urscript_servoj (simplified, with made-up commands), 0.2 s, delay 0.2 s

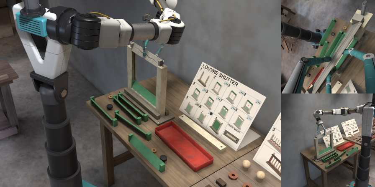R joints 75 30 -74 76 103 -105 72, 554 -134 333, -46 20 -87, 79 -36 -50, 47, tips 0 5 197, 36 23 199, -35 23 199. Torso joints 514. Base. Camera -870 -965 1206, 71 42 -56, 52 -86 0
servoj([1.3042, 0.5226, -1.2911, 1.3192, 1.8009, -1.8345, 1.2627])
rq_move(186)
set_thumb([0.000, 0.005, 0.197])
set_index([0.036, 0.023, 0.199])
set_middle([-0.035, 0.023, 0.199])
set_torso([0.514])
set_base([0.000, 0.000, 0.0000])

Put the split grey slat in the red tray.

servoj([1.3062, 0.5235, -1.2901, 1.3212, 1.8039, -1.8374, 1.2644])
rq_move(212)
set_thumb([0.000, 0.007, 0.197])
set_index([0.031, 0.017, 0.198])
set_middle([-0.030, 0.017, 0.198])
set_base([0.000, 0.000, 0.0004])
